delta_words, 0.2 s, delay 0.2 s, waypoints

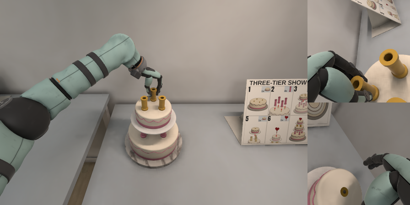R 700 480 207, 0 100 0, 97 0 26, 81, tips 12 -26 94, 17 102 96, 3 105 96. L 0 311 447, 2 100 -7, -84 -2 -54, 13, tips 11 -24 105, 17 -50 106, 3 -51 105. Base. Head 0 25. Camera 566, 0 62 78, 100 0 0

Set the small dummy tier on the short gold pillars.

R right 1 down 21 away 1t500507505i500495503m500495504 L down 1 tipaway 0 close 12t502484495i500511496m500504498 B500500500 E501501
